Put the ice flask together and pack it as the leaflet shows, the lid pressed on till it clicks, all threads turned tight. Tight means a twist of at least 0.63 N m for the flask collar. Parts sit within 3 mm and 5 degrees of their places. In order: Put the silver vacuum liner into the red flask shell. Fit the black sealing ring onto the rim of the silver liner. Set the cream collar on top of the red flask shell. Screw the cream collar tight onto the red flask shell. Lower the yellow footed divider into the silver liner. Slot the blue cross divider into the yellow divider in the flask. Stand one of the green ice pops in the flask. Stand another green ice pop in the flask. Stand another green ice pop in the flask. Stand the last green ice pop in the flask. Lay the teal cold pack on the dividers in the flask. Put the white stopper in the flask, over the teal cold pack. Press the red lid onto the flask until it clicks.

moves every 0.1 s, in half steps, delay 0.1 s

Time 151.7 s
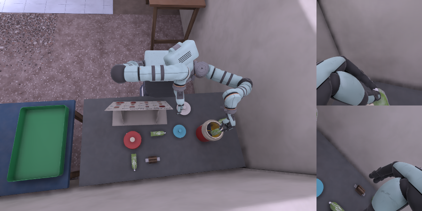C570 R552698323500600500508500400081t513490603i518589604m503590605e475665349 L620714292462583459427500568000t512468604i514453606m506462553e670714367

L494502501512502482500
L494506501515500478500
L494508501516500474500
L494510501517502473500
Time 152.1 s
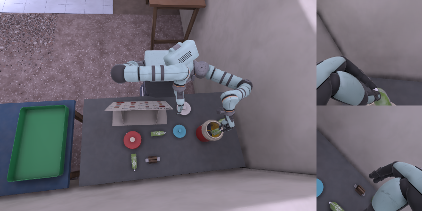C570 R552698323500600500508500400081t513490603i518589604m503590605e475665349 L620717292476592469428505569000t512468604i514453606m506462553e667711362

L496518502513502477500
L496528502508500483500
L497544503
L499560502e507536498
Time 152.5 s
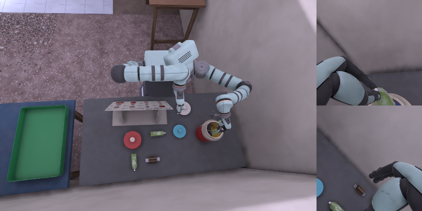C570 R552698323500600500508500400081t513490603i518589604m503590605e475665349 L620724292488596476429509570000t512468604i514453606m506462553e665711360

L499566502e508542499
L497566503t503488496i502512495e507544498
L497566503
L496566502
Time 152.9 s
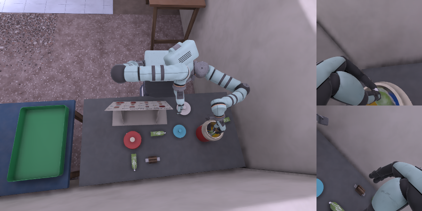C570 R552698323500600500508500400081t513490603i518589604m503590605e475665349 L620740292488596476429509570000t513468605i514453606m506462553e668720360

L497564503
L497562503
L497554503
L497546503
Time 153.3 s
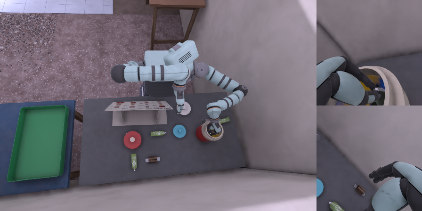C570 R552698323500600500508500400081t513490603i518589604m503590605e475665349 L620755292488596476429509570000t514469605i514453605m506462553e669728361

L499536502
L499526502
L494512501499500502500
L493500499496500505500
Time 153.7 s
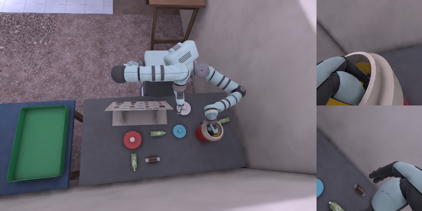C570 R552698323500600500508500400081t513490603i518589604m503590605e475665349 L620761292487596475429509570000t514469605i514453605m506462553e669731362

L494498498495500506500
L494500498493500505500
L494500498493500505500
L494500498496500505500t500488496
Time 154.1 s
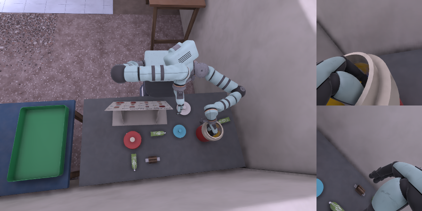C570 R552698323500600500508500400081t513490603i518589604m503590605e475665349 L619761291483594471429509569000t514469605i514453605m506462553e670732363

L494498501497500503500
L496498502
hold
hold
